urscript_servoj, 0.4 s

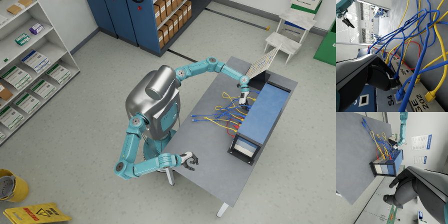R joints 100 70 -63 108 108 -64 -63, 515 -270 1190, 65 0 -76, 1 100 1, 14, tips 15 26 124, 15 68 126, 6 44 74. L joints 62 67 -59 72 127 -55 -121, 575 413 935, 63 -5 -78, 3 100 -4, 2, tips 18 -36 124, 16 -59 127, 7 -46 63. Torso joints 300. Base. Camera 734 -658 2526, -36 39 -85, 82 57 -9
servoj([1.7396, 1.2207, -1.1053, 1.8886, 1.8777, -1.1198, -1.0916]) # right
rq_move(217) # right
set_thumb([0.015, 0.026, 0.124]) # right
set_index([0.015, 0.068, 0.126]) # right
set_middle([0.006, 0.044, 0.074]) # right
servoj([1.0856, 1.1684, -1.0346, 1.2574, 2.2178, -0.9670, -2.1095]) # left
rq_move(250) # left
set_thumb([0.018, -0.036, 0.124]) # left
set_index([0.016, -0.059, 0.127]) # left
set_middle([0.007, -0.046, 0.063]) # left
set_torso([0.300])
set_base([0.000, 0.000, 0.0000])

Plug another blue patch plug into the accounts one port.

set_thumb([0.016, 0.027, 0.124]) # right
set_index([0.015, 0.067, 0.125]) # right
servoj([1.0760, 1.1821, -1.0327, 1.2793, 2.2208, -0.9578, -2.1060]) # left
rq_move(255) # left
set_thumb([0.016, -0.050, 0.119]) # left
set_index([0.018, -0.042, 0.120]) # left
set_middle([0.007, -0.046, 0.062]) # left
set_base([0.000, 0.000, 0.0001])
